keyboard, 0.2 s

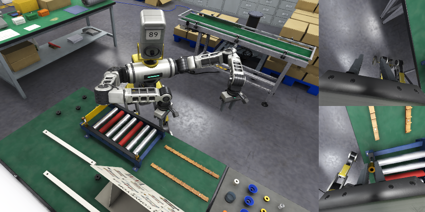R 58 845 710, 0 100 0, -55 0 -84, 17. L 431 810 801, 0 100 0, -95 0 -31, 48. Base. Camera 997, 3 71 70, 100 -5 0

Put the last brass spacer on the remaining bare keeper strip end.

R> f2 x17
